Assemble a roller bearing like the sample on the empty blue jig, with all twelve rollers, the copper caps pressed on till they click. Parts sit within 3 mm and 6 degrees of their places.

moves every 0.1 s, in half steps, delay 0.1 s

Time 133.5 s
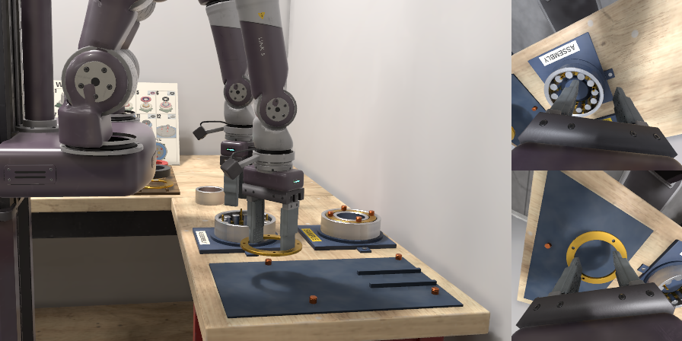C511 R503578508501600500425501566058e480454505 L489578578500600499538501592055e464455583

R477494613501494502500 L469498612502500499492
R475498612502494501500 L468498610
R475498612502494501500 L468498610502500499491
R475498614502492499500 L469498612
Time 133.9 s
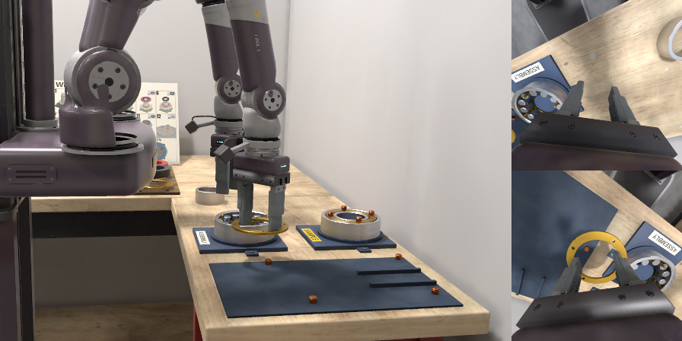C511 R499577531500600499422501562058e476455520 L483577602500600499538501592038e461453598

R475498614502492499500 L469498614502500499491
R478498602502494501500 L469498614
R481498589504496501500 L469500612504500501493
R485498563 L471500600
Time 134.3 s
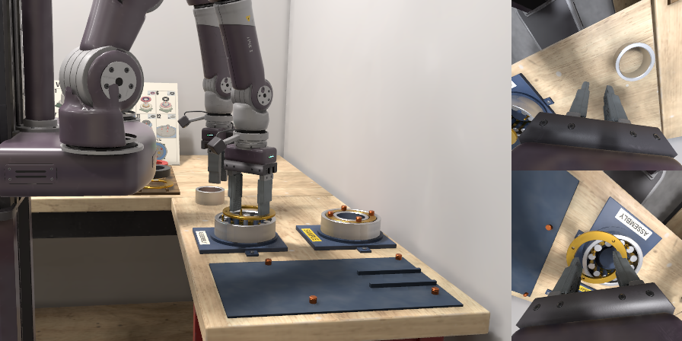C511 R494577552501600499419501559058e472457532 L476577626501600498538501592022e456453614

R491500538502498501500 L474500589
R494502516 L481504562
R497504505 L488508537
R500504500 L494510514
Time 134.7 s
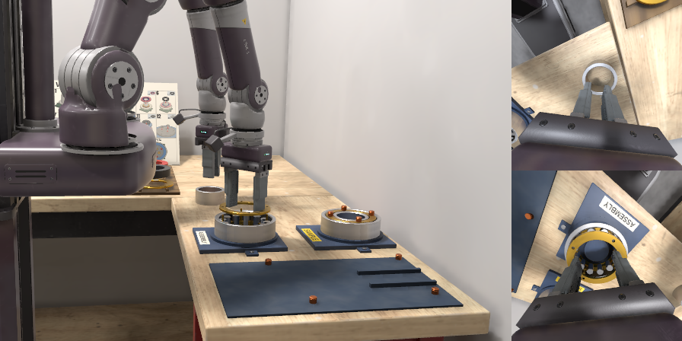C511 R493578558500600500419500558058e471458535 L472579640500600499538501592022e453455622

R499502498 L499508502
L500504500
L498502499
L498502499
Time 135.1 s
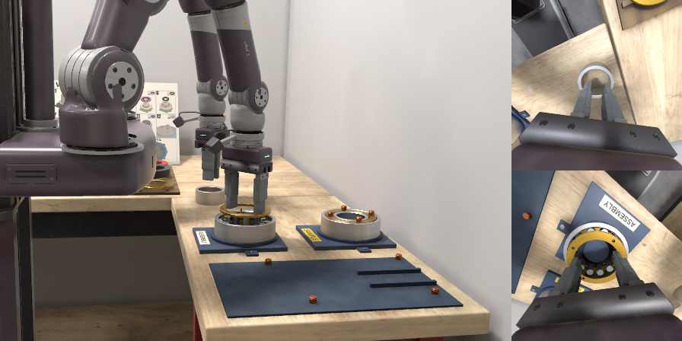C511 R493579558500600500419500558058e471459536 L471580640500600500538500592022e454457623

hold
R499498498
hold
hold
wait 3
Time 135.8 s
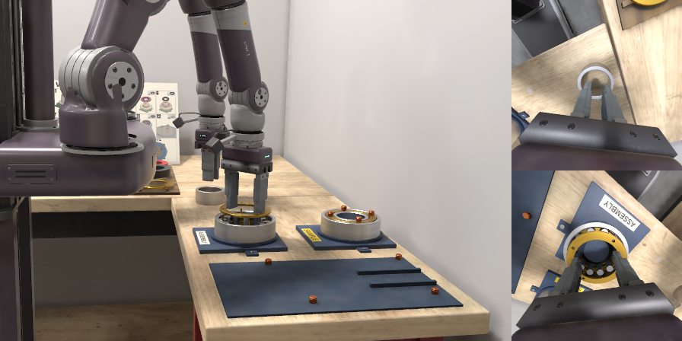C511 R493579558500600500419500558058e472459536 L471581640500600500538500592022e454457624

L499498496
L498498494
hold
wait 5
R499502496499498498500
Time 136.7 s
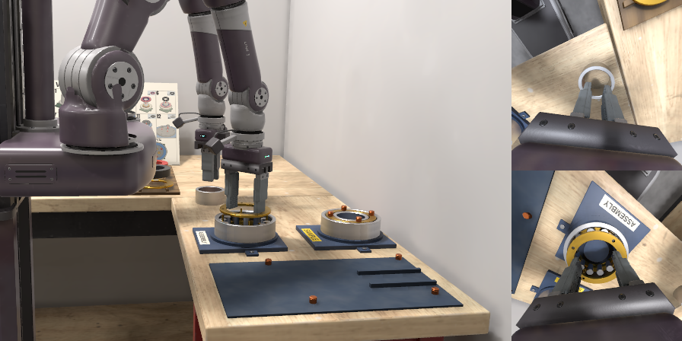C511 R493579558500600500419500558058e472459536 L471581640500600500538500592022e454457623

R499506496
R498506499500498500500
R498506499
R499506498
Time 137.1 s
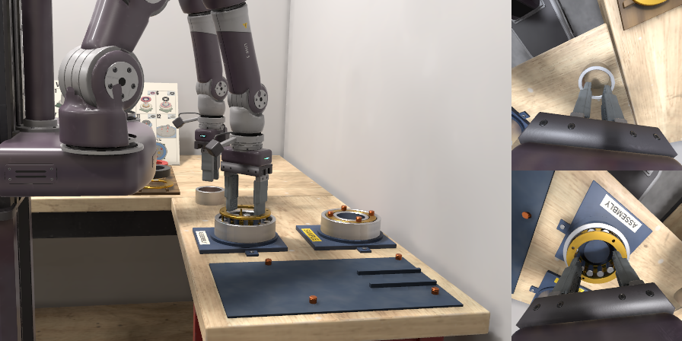C511 R493580558500600500418500557058e472460536 L471581640500600500538500592022e454457623

R499506498
R498506499
hold
hold
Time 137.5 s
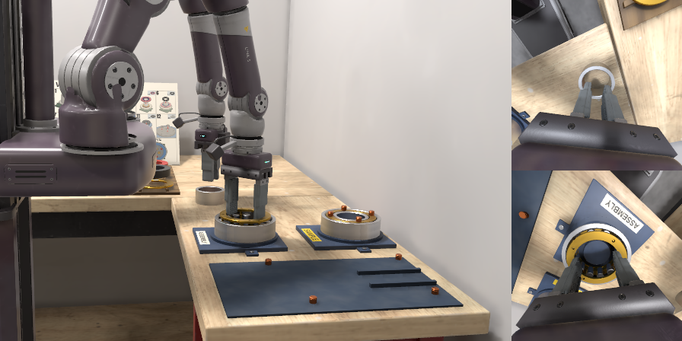C511 R493582558500600500418500557058e473461537 L471581640500600500538500592022e454457623

hold
R499502498
R499506498
R498508499
R498506499
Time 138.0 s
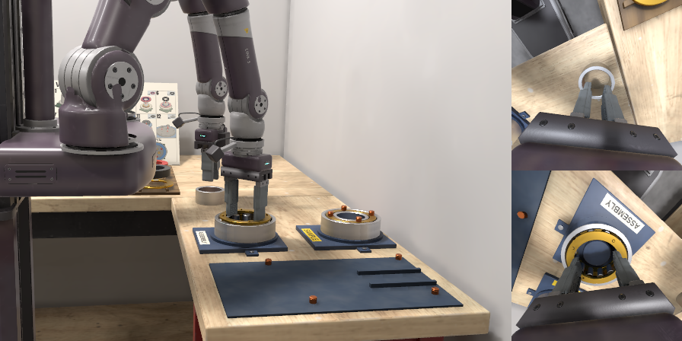C511 R493583558500600500418500557058e473462538 L471581640500600500538500592022e454457623

hold
R499500498
hold
hold
R499500498500498500490 L499516498
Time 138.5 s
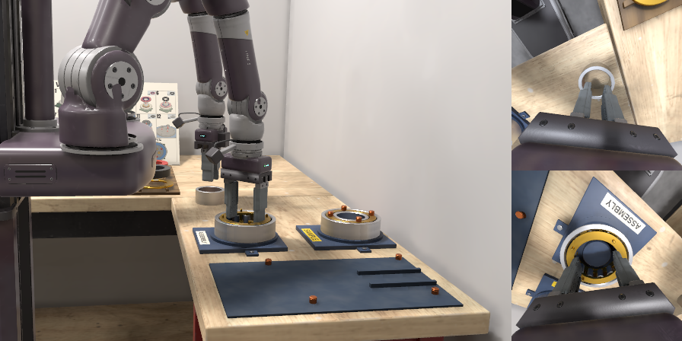C511 R493583558501600500418501557058e473462538 L471581640500600500538500592022e454457623

L499534498
R498500499 L499540498500502500500
L499534498
L497522497
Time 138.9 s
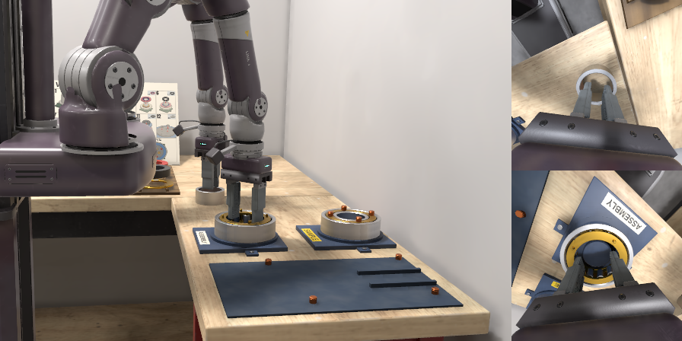C511 R493584558501600500417501556048e473462538 L472588640500600500539501592022e458463627

L498510499
L499504498
L499500498500500500525
hold
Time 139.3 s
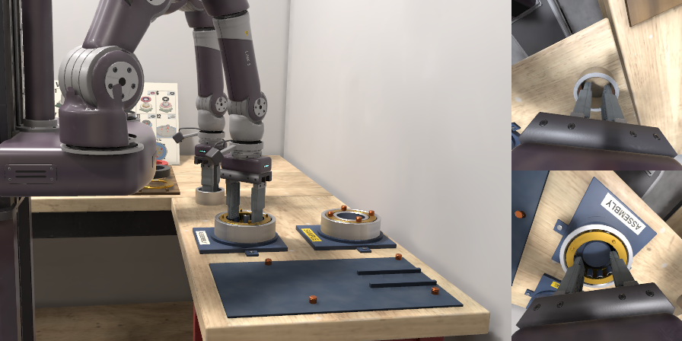C511 R493584558501600500417501556048e473462538 L472591640500600500539500592022e459465628

L498498499500498500500
hold
hold
hold
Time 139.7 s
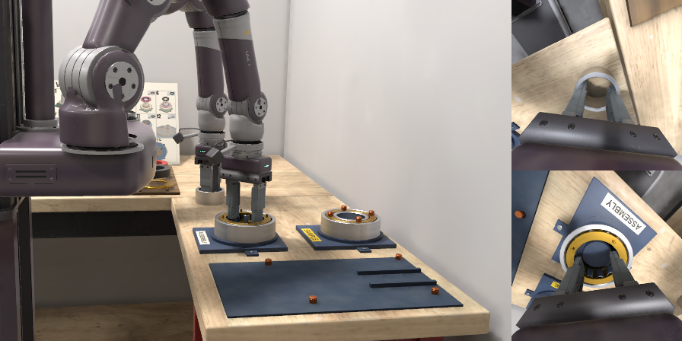C511 R493584558501600500417501556048e473462538 L471590640500600500538500592037e459465628

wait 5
R501498496
hold
R499498496
hold
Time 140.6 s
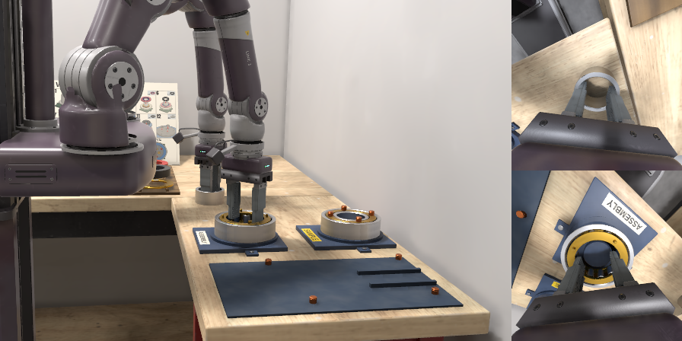C511 R494583557501600500417501556048e473462538 L471590640500600500538500592037e459465628

hold
R498476499 L499482498
R503458497500502500496 L499462496
R533466484502512499500 L500432487
R569488471502524499496 L504416472
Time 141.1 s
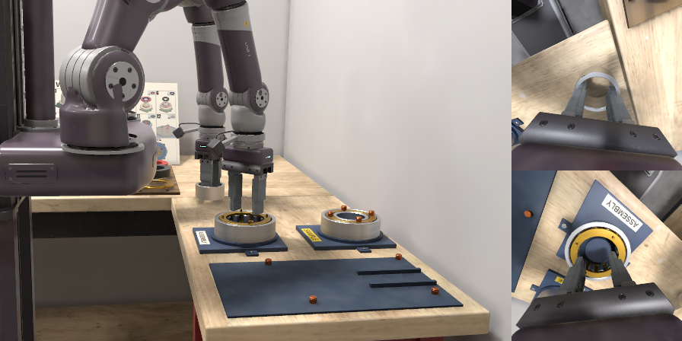C511 R498578556501600500421500561040e473459534 L471581638500600500538500592037e455459624

R594496466501532502500 L516428443
R604500463501536502496 L523454416
R608500464500536500500 L527476400
R606498462499536498495 L525490394
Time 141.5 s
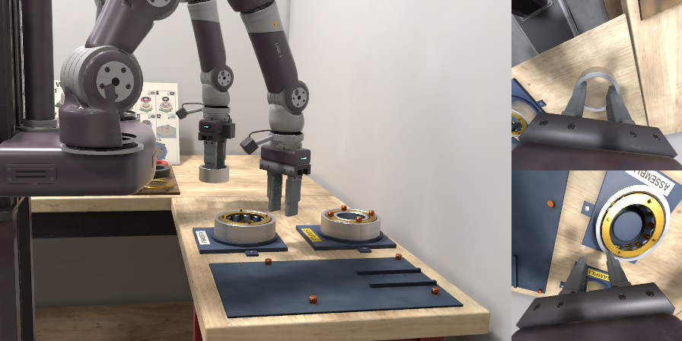C511 R518578550499600501436499577036e484463529 L476573624500600500538500592037e453450610

R608498462499538498500 L524496393
R608498462499538498496 L526496392
R608498462499538498500 L526496392
R608500462499536498497 L528496391
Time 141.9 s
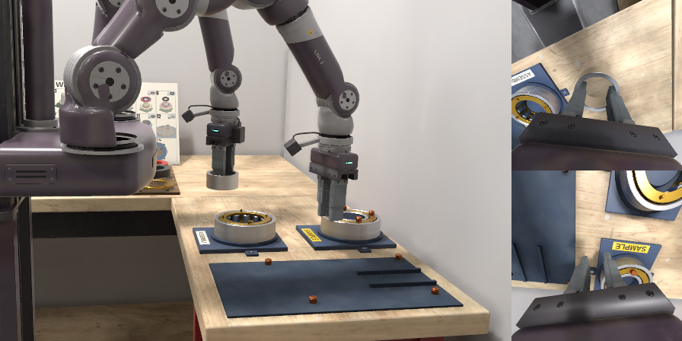C511 R543577541499600501463499593024e496471523 L483573598500600501538500592038e457450596

R602506465499534498500 L527496394
R597514467499530498500 L528496391
R579532472499520498500 L527496394
R562546477499512498500 L527496394
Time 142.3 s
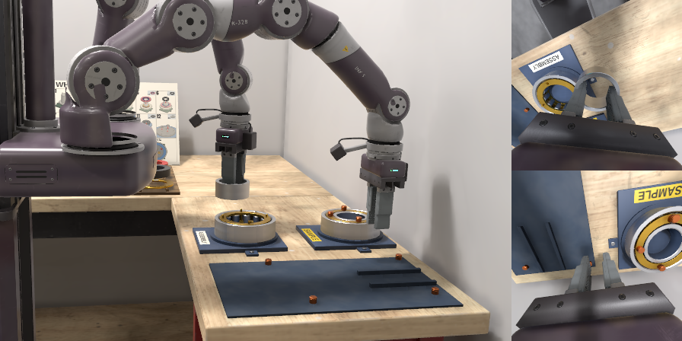C511 R561581536499600500480499598024e506485519 L489572579500600501538499592038e460451583

R540542486 L525496403
R522528491 L520496415
R508514498 L513496438
L508498462
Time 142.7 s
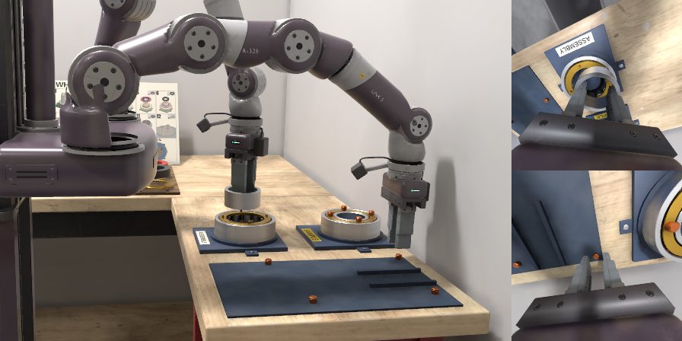C511 R567588533499600500482500598024e510495518 L494572560500600501538500592038e462453573

L503500482
L501502496
L500502500
R498498501 L500500500
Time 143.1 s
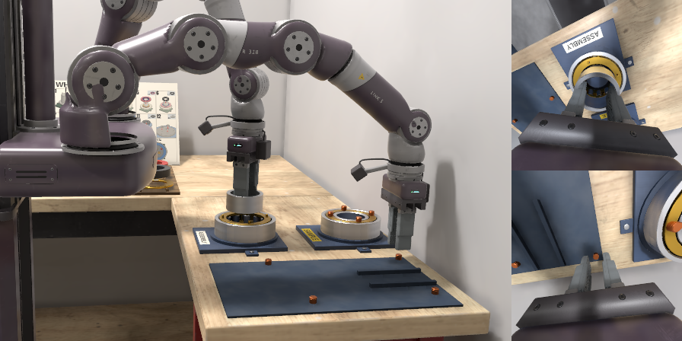C511 R567588534500600500482500598024e510495518 L495574559500600500538500592038e463455572

hold
L498498499
hold
hold
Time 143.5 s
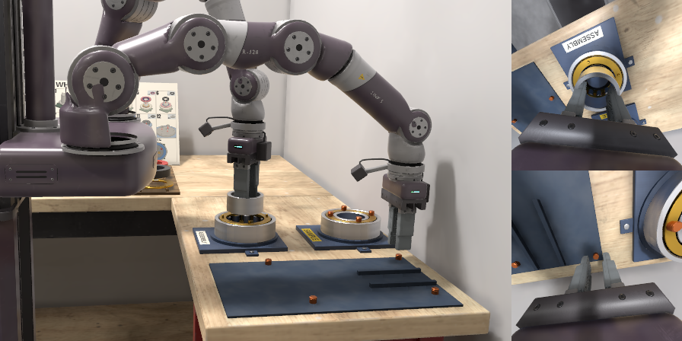C511 R567588534500600500482500598024e510495518 L495574559500600500538500592038e463455571

hold
hold
hold
R497496503
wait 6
L499500502
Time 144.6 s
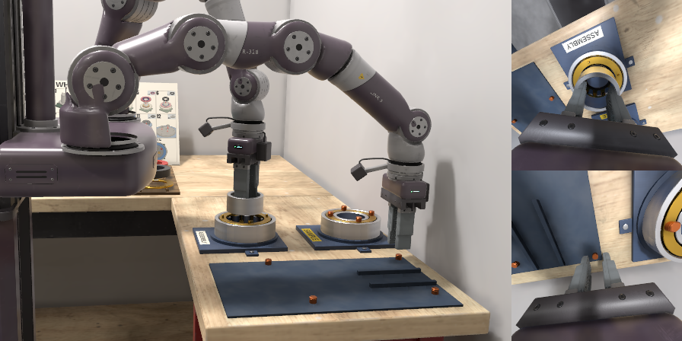C511 R567588534500600500482500598024e509495519 L495574559500600500538500592038e463455572

L499506502
L498512501
L498516501
L498518501
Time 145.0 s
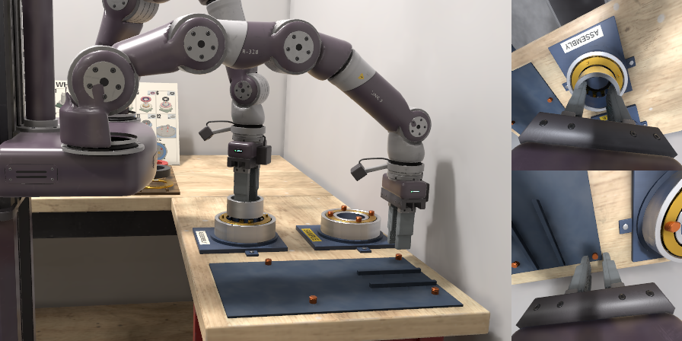C511 R567588534500600500482500598024e509495519 L495577559500600500538500592038e465457571

L498516501
L498520501
L500522500
L498520501
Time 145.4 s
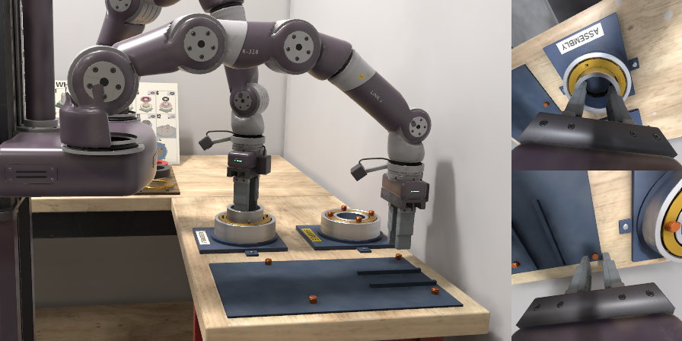C511 R567588534500600500482500598024e509495519 L495582559500600500538500592038e468461570

L498516501
L498512501
L498508501
L498504501
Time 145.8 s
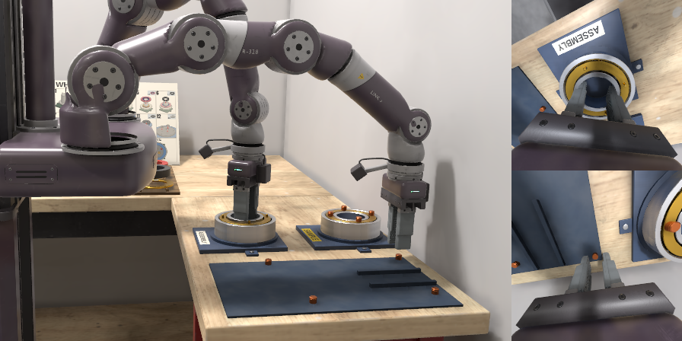C511 R567588534500600500482500598024e509495519 L495586559500600500538500592038e470464569

hold
L498496501
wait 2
R499510496 L498496501500500500490
R500522494499502498500
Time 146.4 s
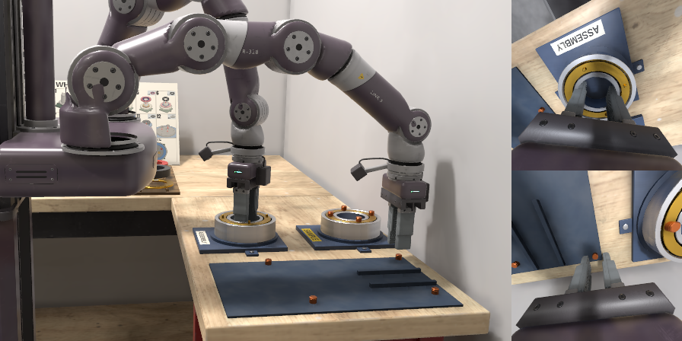C511 R567588534500600500482500598024e510496518 L495586559500600500538500592038e470464569

R501526496
R499520498
R498512501
hold
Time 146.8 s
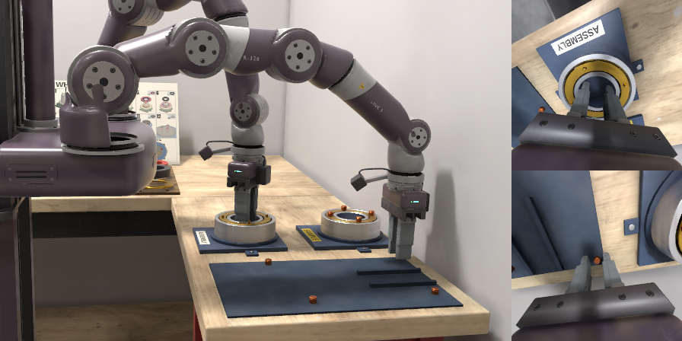C511 R568594533500600500483500598024e510499518 L495586559500600500538500592028e470464569

hold
R496496499500500500476
hold
R498498501
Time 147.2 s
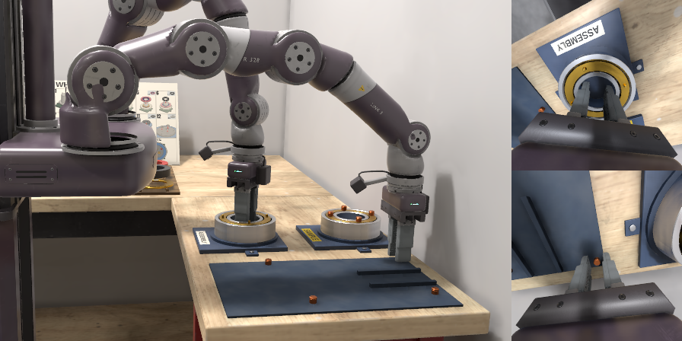C511 R567593533500600500482500598011e510499518 L495586559500600500538500592028e470464569

hold
hold
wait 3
L499498502
hold
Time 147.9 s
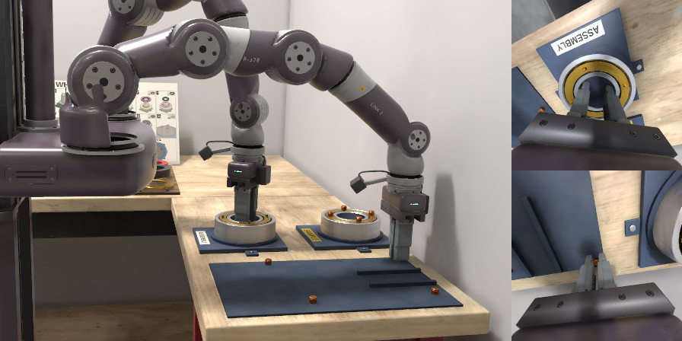C511 R567593533500600500483500598011e510499518 L495586559500600500538500592028e470464569

hold
hold
R498484501 L498486501
R496466501 L498474501
R485438505 L496462501
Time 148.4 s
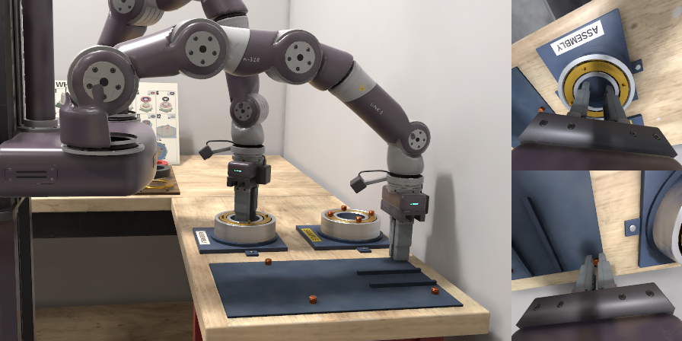C511 R568590533500600500483500598011e510497518 L495584559500600500538500592028e468462570

R470424511 L495454504500498500503
R444432523 L496448514500494500500
R422452534 L498448530500488500510
R410474539 L500464563500478500500
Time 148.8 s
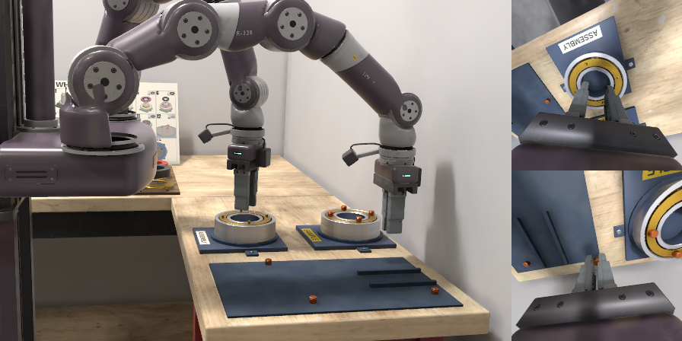C511 R559578536501600500483500598011e503479520 L495574561500600500535500594040e462454574

R404490541 L502486591500468500510
R402498542 L502498606502464499500
R404500541 L503500608502462499510
R402500542 L502500606502462499500
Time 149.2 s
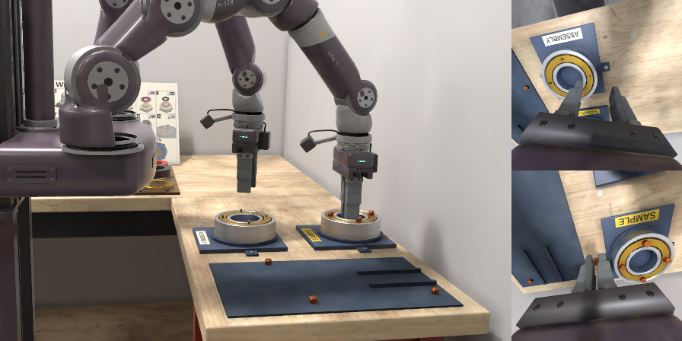C511 R539576545501600500483500598011e492469526 L495571581500600499513501599060e462451587

R402498542 L502500604502462499510
R401498540 L502500606502462499500
R405500539 L502500604502462501508
R415500536 L501500596502466501500
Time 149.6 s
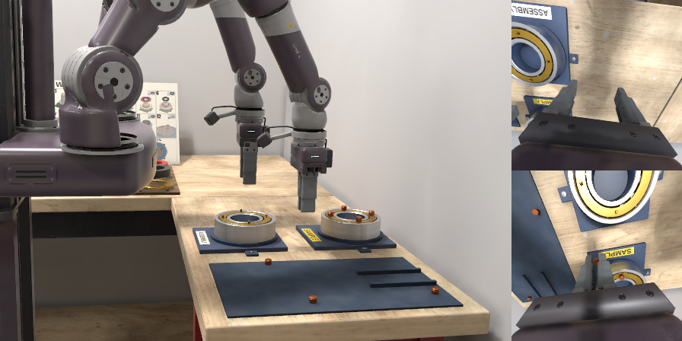C511 R516576554501600500483501598011e482463531 L495571606500600499481501598077e462452599

R426500530 L504500582502470499500
R447502520 L501500560504478499500
R468504512 L501500537504486499500
R485506505 L501498516
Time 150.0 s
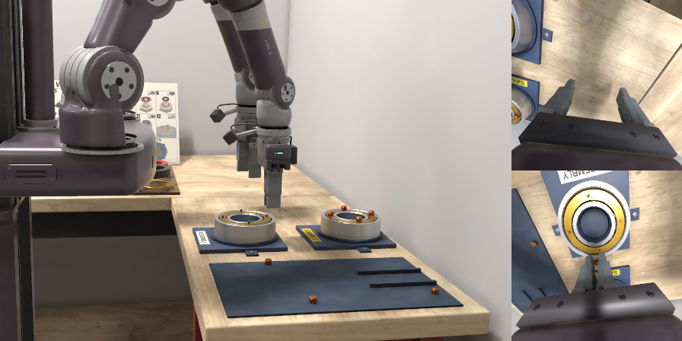C511 R505577559501600499483501598011e476461535 L496571619501600499466501594077e462453607

R496506499 L501498504502498499503
R498504499 L499498498
R498504499
hold
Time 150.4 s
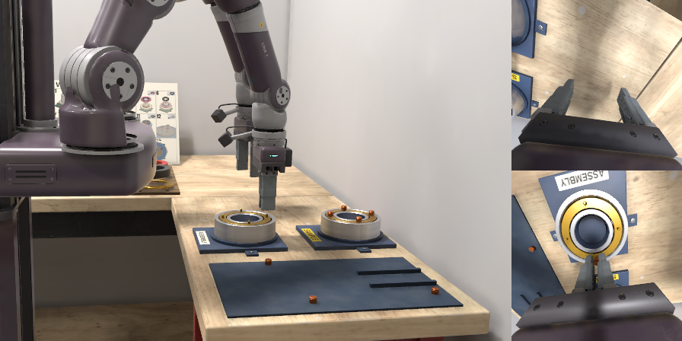C511 R504578560500600500483500598011e476462535 L496571621501600500464500593080e462453607

R499500498
hold
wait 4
R499500496 L499498498
hold
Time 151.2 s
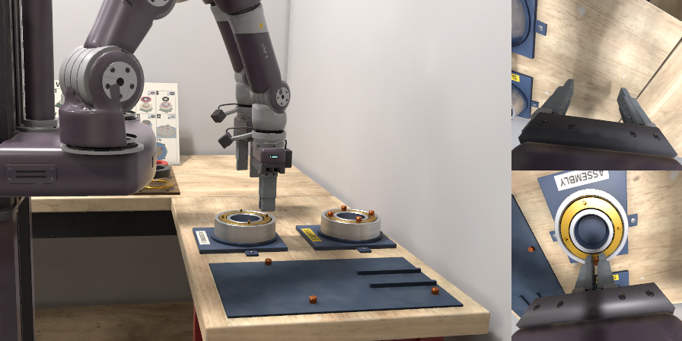C511 R504578559500600500482500598011e477462535 L496571621501600500464500593080e462453607

L499498496
hold
hold
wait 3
R499500498502500501500
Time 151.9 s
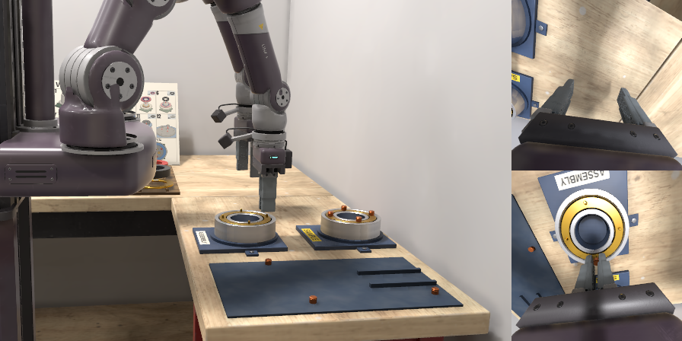C511 R504578559500600500482500598011e477462535 L496571620501600500464500593080e462453607

R500504500
R500508500
R498510499
R498508499
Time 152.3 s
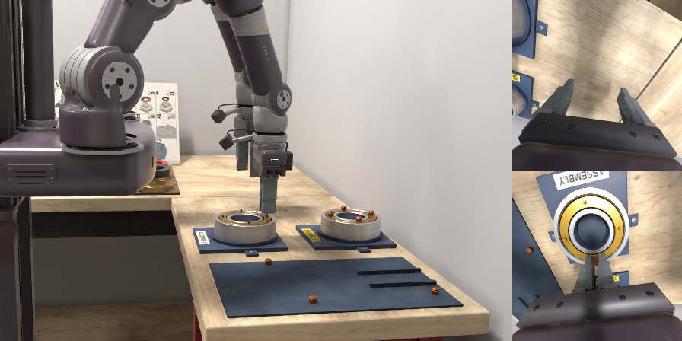C511 R505580559500600501482499598011e478463536 L496571620501600500464500593080e462453607

R499508498
hold
hold
hold
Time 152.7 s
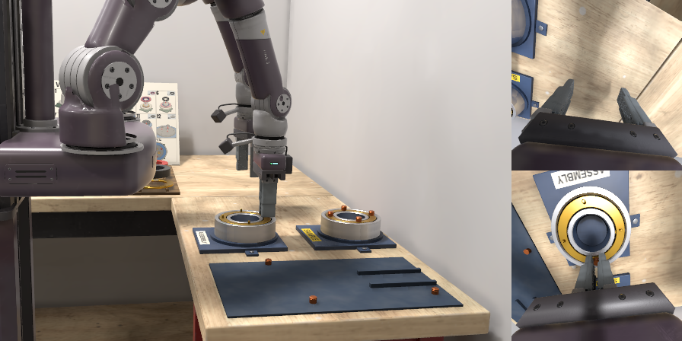C511 R505581559500600501482499598011e478464536 L496571620501600500464500593080e462453607

hold
R499500498500500500510
R499500498500500500508
hold
hold
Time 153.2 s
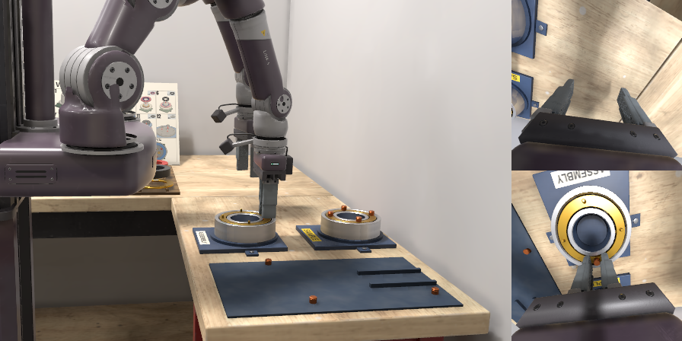C511 R505582559499600501482499598019e478464536 L496571620501600500464500593080e462453607

R498492499
R498480499
R499478498
R499486498
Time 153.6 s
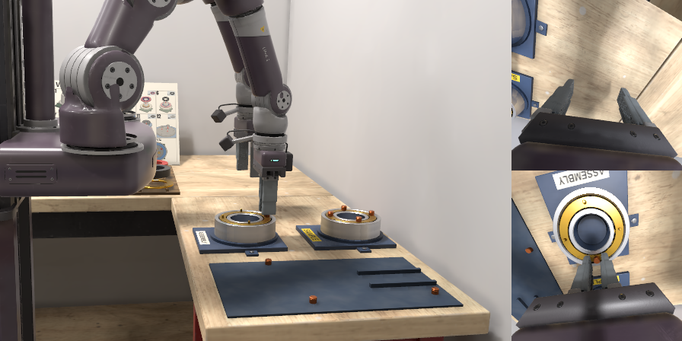C511 R505579559500600501482499598019e477462535 L496571620501600500464500593080e462453607

hold
hold
R498500499500500500481
hold
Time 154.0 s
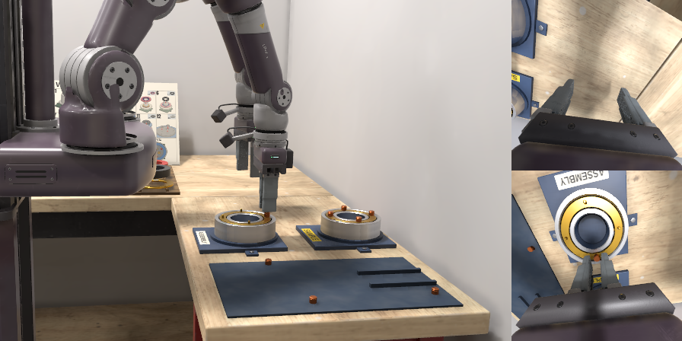C511 R505578559499600501482499598000e477462535 L496571620501600500464500593080e462453607

hold
hold
hold
R499504498
R499510498
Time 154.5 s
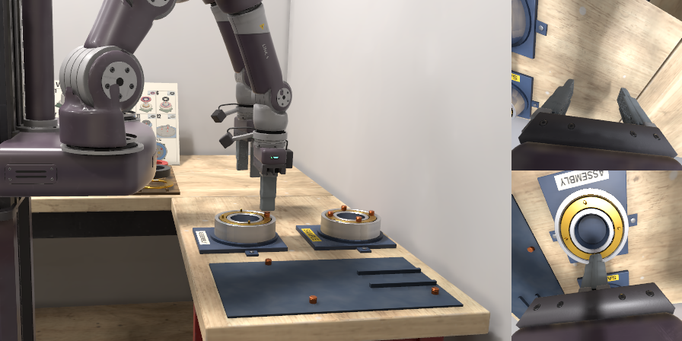C511 R505579559499600501482499598000e477462535 L496571620501600500464500593080e462453607

hold
hold
R498506499
R498512499
R498516499
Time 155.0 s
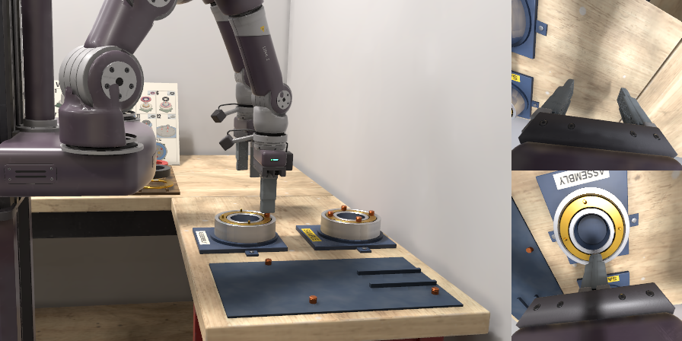C511 R505579559500600501482499598000e478463535 L496571620501600500464500593080e462453607

R499520498
R499524498
R499526498
hold
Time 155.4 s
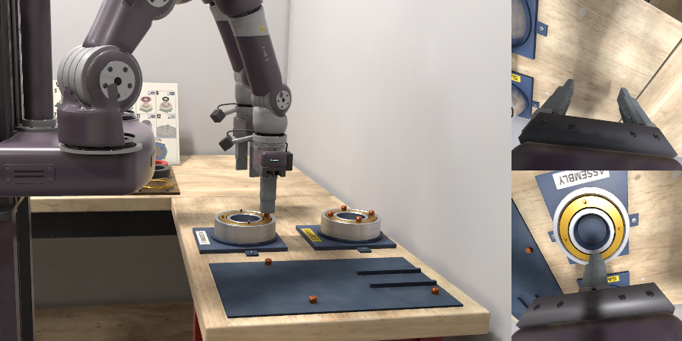C511 R505580559500600501482499598000e478463536 L495571620501600500464500593080e462453607

hold
R499510498
R498496494500500500510
R498488465500500500508
R498484430499500498505
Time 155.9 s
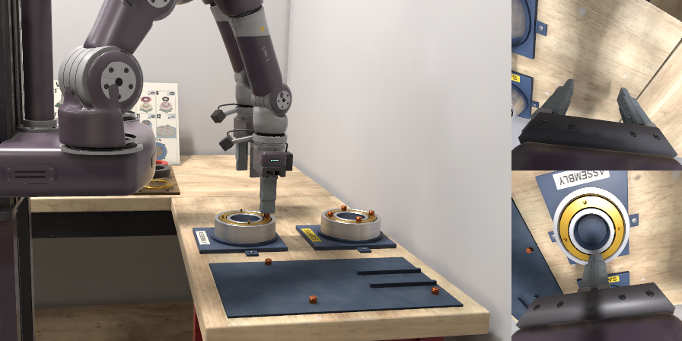C511 R505579557499600500482499598006e477462534 L496572621501600500464500593080e462453607

R497488405 L497496497500500500500
R496496395500498500506
R496506397
R498516402
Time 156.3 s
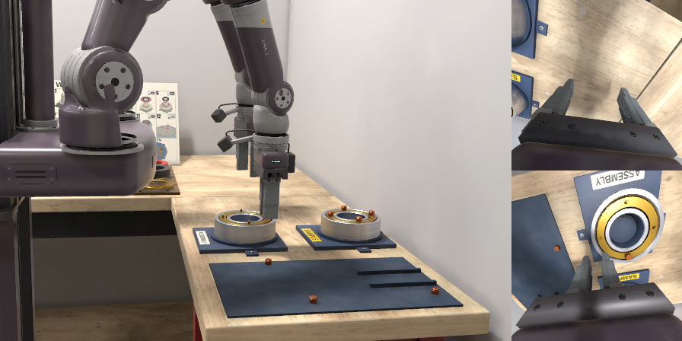C511 R504578536500600501482499598021e479458522 L496571620501600500464500593080e462453607

R498532417
R498542438
R497538461
R498526478
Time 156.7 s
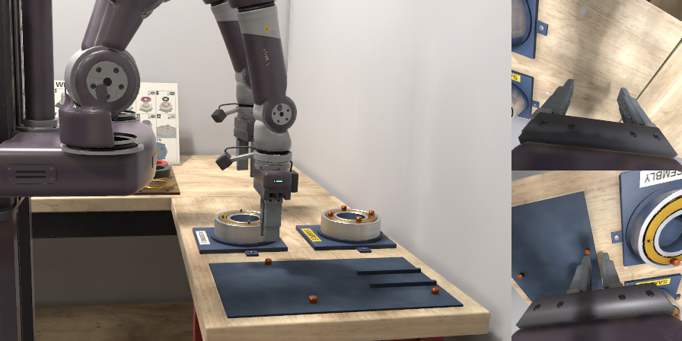C511 R504586523499600501482499598021e485462516 L496571620501600500464500593080e462453607

R498512488
hold
hold
hold
